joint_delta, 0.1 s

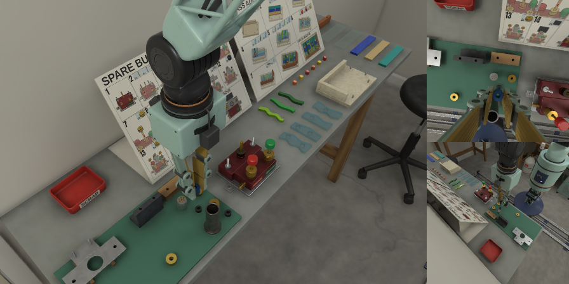R joints 2 37 109 -1 35 -1, 756 -30 114, -1 -1 -100, 0 -100 1, 23. Torso joints 147. Camera 408 293 753, 46 -51 -73, -74 -67 0

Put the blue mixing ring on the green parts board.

R479522514512461510478
